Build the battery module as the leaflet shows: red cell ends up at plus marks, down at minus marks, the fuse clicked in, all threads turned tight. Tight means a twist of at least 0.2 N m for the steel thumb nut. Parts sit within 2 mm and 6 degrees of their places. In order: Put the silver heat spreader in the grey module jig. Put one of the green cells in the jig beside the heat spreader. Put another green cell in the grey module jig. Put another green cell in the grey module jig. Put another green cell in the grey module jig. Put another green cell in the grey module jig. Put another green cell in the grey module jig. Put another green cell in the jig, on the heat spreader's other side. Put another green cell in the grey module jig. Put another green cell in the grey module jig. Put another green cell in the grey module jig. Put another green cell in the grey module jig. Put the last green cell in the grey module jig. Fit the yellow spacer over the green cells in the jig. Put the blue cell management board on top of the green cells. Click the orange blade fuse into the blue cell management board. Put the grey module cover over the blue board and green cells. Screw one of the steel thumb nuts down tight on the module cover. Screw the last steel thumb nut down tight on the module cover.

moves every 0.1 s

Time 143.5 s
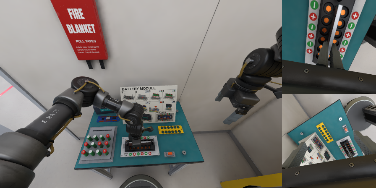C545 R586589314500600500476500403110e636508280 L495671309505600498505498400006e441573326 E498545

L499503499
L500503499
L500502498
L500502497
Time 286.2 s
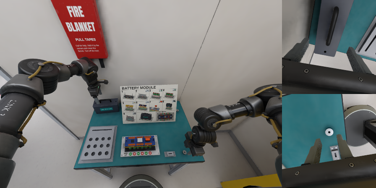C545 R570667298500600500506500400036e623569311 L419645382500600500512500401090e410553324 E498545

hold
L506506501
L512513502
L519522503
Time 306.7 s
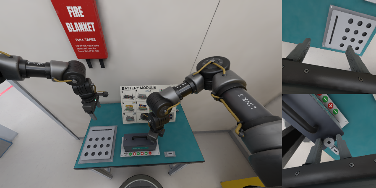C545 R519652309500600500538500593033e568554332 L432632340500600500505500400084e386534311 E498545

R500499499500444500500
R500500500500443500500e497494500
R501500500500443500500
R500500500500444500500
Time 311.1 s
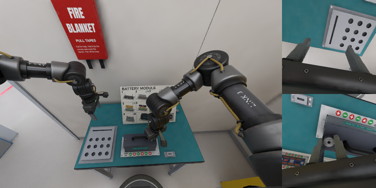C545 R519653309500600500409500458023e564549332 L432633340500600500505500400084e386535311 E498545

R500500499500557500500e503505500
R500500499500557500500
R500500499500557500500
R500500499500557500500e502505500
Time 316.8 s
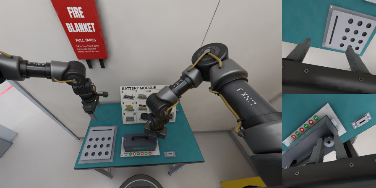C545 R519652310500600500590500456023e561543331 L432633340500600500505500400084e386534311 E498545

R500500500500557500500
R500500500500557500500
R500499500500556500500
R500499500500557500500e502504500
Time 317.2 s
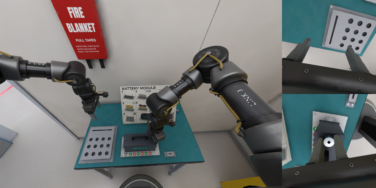C545 R519653310500600500533500406023e562546332 L432633340500600500505500400084e386534311 E498545

R500500500500557500500
R500500500500557500500
R500500500500558500500e505504501
R500500500500558500500
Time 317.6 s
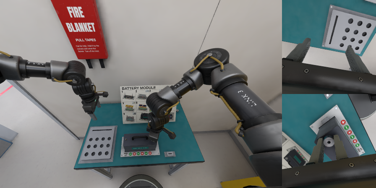C545 R519652310500600500456500410023e564548332 L432633340500600500505500400084e386534311 E498545

R500500499500557500500
R500500499500557500500e502505500
R500500499500556500500
R500500499500557500500
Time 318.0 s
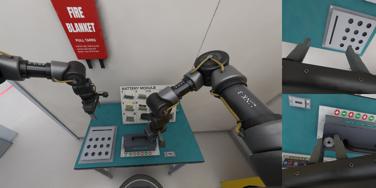C545 R519652309500600500406500467023e565549332 L432633340500600500505500400084e386534311 E498545

R500500499500557500500e502505500
R500500499500557500500
R500500499500557500500
R500500499500558500500e502504500 Le500499500
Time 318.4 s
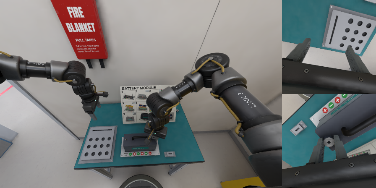C545 R519652309500600500410500544023e566552332 L432633340500600500505500400084e386534311 E498545

R500500499500557500500
R500500499500556500500
R500500499500556500500
R500500499500557500500e502503500 Le500500500
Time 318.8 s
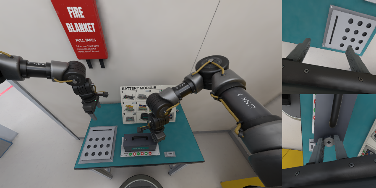C545 R519653309500600500467500594023e567554332 L432633340500600500505500400084e386534311 E498545

R500500500500557500500
R500500500500557500500
R500500500500557500500
R500500500500557500500e502504500
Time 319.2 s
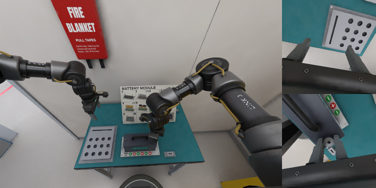C545 R519653310500600500544500590023e568556332 L432633340500600500505500400084e386534311 E498545

R500500500500553500500
R500500500500536500500
hold
hold
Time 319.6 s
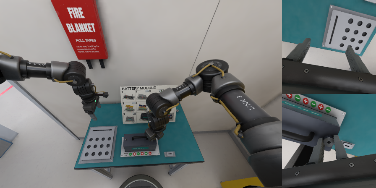C545 R519653310500600500582500558023e568557332 L432633340500600500505500400084e386534311 E498545

hold
R500499500500499501510
R500499500500495501500
R500499500500477500500
R500500499500459500500e497494500 Le501500500
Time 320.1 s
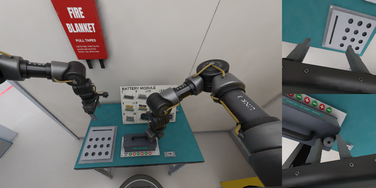C545 R519653310500600500574500567033e569557332 L432633340500600500505500400084e386534311 E498545

R500500499500448500500
R500500500500444500500
R500499500500443500500
R500500500500443500500e497495501
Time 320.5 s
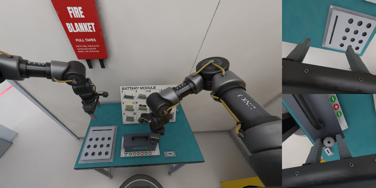C545 R519652310500600500510500600033e568555332 L432633340500600500505500400084e386534311 E498545

R500500500500443500500
R500500500500443500500
R500500499500443500500e496493500
R500500500500443500500
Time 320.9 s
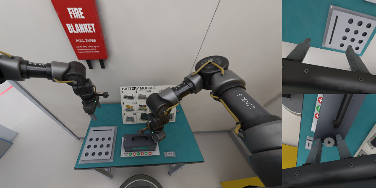C545 R519653309500600500436500577033e566553332 L432633340500600500505500400084e386534311 E498545

R500500500500443500500
R501499500500443500500
R501500500500443500500
R500500500500443500500e497494500
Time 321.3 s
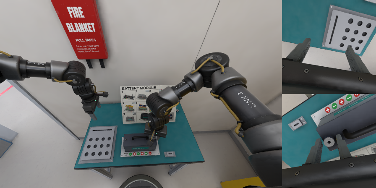C545 R519652310500600500400500510033e566551332 L432633340500600500505500400084e386534311 E498545

R500500500500443501500
R500499500500443501500
R500500499500443500500e497493500
R500500499500444500500
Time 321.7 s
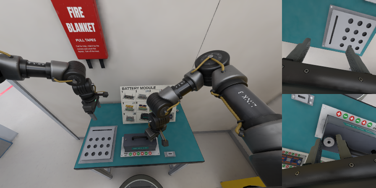C545 R519653310500600500423500436033e565549332 L432633340500600500505500400084e386534311 E498545

R500500500500444500500
R500500500500444500500
R500500500500443500500e495495499
R500500500500443500500
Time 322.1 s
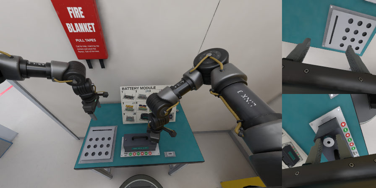C545 R519653309500600500489500401033e563547332 L432633340500600500505500400084e386534311 E498545

R500499500500443500500
R500499500500443500500e498493500
R501500500500443500500
R500500500500443500500
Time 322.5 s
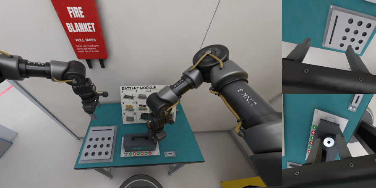C545 R519652310500600500563500422033e562544331 L432633340500600500505500400084e386534311 E498545

R500500500500443500500e495494499
R500500500500444500500
R500500500500444500500
R500500499500447500482
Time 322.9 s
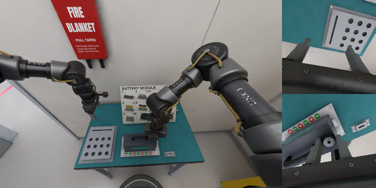C545 R519653310500600500599500489033e560542331 L432633340500600500505500400084e386534311 E498545

R501500500500466500500
R500500500500490500500
R500500500500519500500e499498500
R500500500500541500500
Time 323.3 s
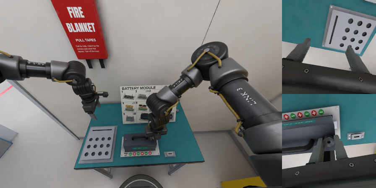C545 R519653309500600500600500509023e560542331 L432633340500600500505500400084e386534311 E498545

R500500500500553500500
R500500500500556500500
R500500500500556500500
R500500500500556500500e505505501
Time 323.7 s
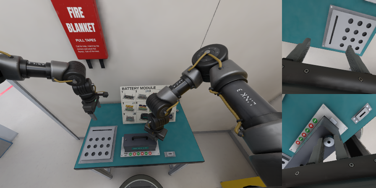C545 R519653309500600500579500439023e561544331 L432633340500600500505500400084e386534311 E498545

R501500500500557500500
R501500500500557500500e502503500
R501500500500557500500
R501500500500557500500
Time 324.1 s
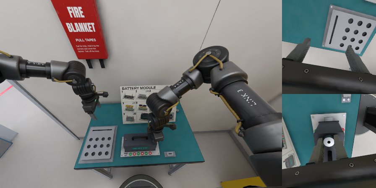C545 R519653310500600500513500401023e563546332 L432633340500600500505500400084e386534311 E498545

R501500500500557500500
R501500500500557500500e502505500
R501500499500557500500
R501500499500557500500
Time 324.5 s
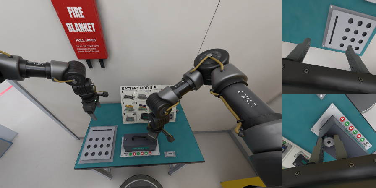C545 R519653310500600500439500420023e564548332 L432633340500600500505500400084e386534311 E498545

R501500499500557500500
R501500499500557500500e501504500
R500500499500557500500
R500500499500557500500
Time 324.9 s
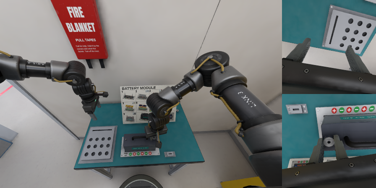C545 R519653310500600500401500486023e565550332 L432633340500600500505500400084e386534311 E498545

R500500499500557500500
R500500499500557500500e502503500 Le500499500
R500500499500557500490
R500500499500557500500
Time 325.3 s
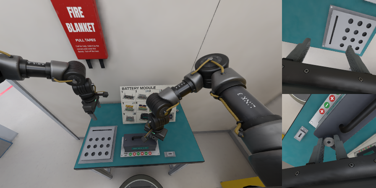C545 R519653310500600500421500561023e566552332 L432633340500600500505500400084e386534311 E498545

R500500499500556500500
R500500499500557501500e503503500 Le500500500
R500500499500557501500
R500500499500557501500
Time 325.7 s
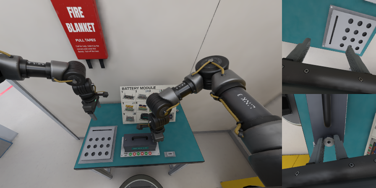C545 R519653309500600500486500599023e567554332 L432633340500600500505500400084e386534311 E498545

R500500499500557500500
R500500500500557500500
R500500500500557500500e501503500
R500500500500553500500
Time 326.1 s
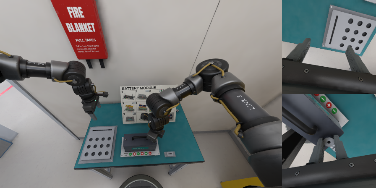C545 R519653309500600500560500580023e568556332 L432633340500600500505500400084e386534311 E498545

R500500500500535500500
R500500500500515501500
hold
hold
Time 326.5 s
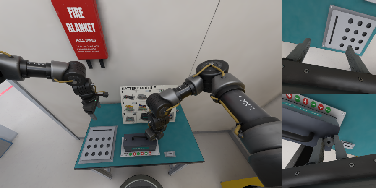C545 R519653310500600500582500557023e569557332 L432633340500600500505500400084e386534311 E498545

R500500500500499500510
R500500500500494500500
R500500500500476500500
R500500500500457500500
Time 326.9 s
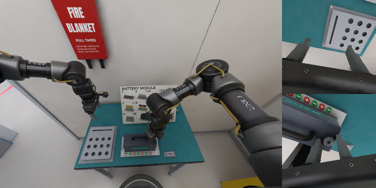C545 R519653310500600500574500567033e569557332 L432633340500600500505500400084e386534311 E498545

R500499500500445500500e498492501
R500499499500441500500
R500499500500440500500
R500500500500440500500
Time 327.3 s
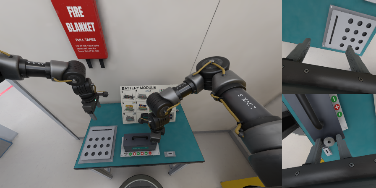C545 R519652310500600500505500600033e568554332 L432632340500600500505500400084e386534311 E498545

R500500500500440500500e496494500
R500500499500440500500
R500500500500440500500
R500500500500440500500e497494500
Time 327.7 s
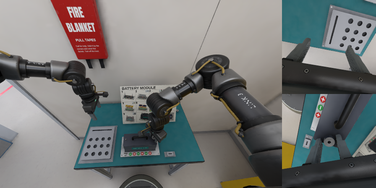C545 R519653309500600500430500571033e567553332 L432633340500600500505500400084e386534311 E498545

R500500500500440500500
R500500500500439500500
R500500499500440500500
R500499500500440500500e497493500
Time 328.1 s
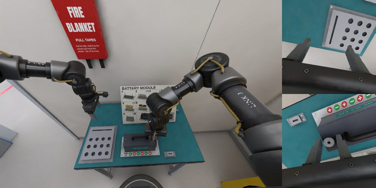C545 R519653309500600500400500496033e565551332 L432633340500600500505500400084e386534311 E498545

R500499500500441500500
R500500500500440500500
R500500499500440500500e497494500
R500500500500440501500
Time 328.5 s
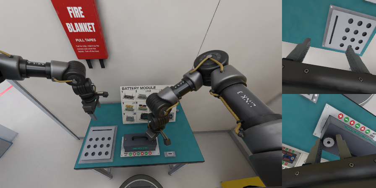C545 R519653309500600500435500424033e564549332 L432633340500600500505500400084e386534311 E498545

R500500500500440501500e496493499
R501500500500440500500
R501499500500440500500
R500500500500441500500
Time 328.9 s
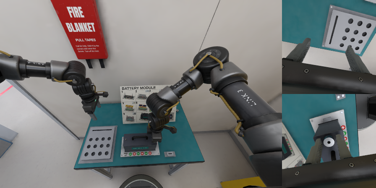C545 R519652309500600500512500401033e563546332 L432633340500600500505500400084e386534311 E498545

R500500500500440500500e495495499
R500500500500444500482
R500499500500464500500
R500500500500490500500
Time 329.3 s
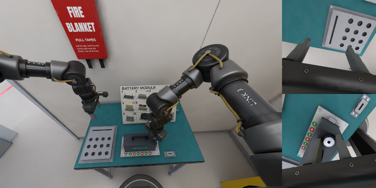C545 R519652310500600500574500432025e561544331 L432632340500600500505500400084e386534311 E498545

R500500500500521500500
R500500500500543500500e503503501
R500500500500555500500
R500500500500559500500
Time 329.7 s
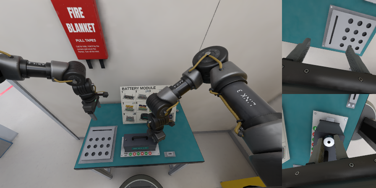C545 R519653310500600500536500407024e562546332 L432633340500600500505500400084e386534311 E498545

R500500500500560500500e502505500
R500500500500560500500
R500500500500560500500
R500500499500561500500e505505501
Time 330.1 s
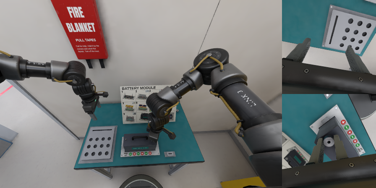C545 R519653310500600500456500410024e564548332 L432633340500600500505500400084e386534311 E498545

R500500499500560500500 Le499503500
R500500499500560500500
R500500499500560500500
R500500499500560500500e502505500
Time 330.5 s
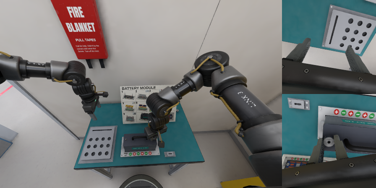C545 R519653309500600500404500472024e565550332 L432633340500600500505500400084e386534311 E498545

R500500499500560500500
R500500499500560500500
R500500499500561500500e503504500 Le499500500
R500500499500560500500
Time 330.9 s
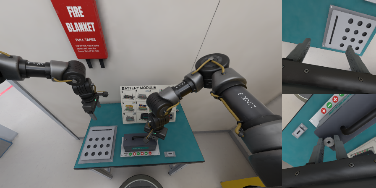C545 R519652309500600500415500552024e566552332 L432632340500600500505500400084e386534311 E498545

R500500499500560500500
R500500500500558500500
R501500500500545500500e501503500
R501500500500489500500
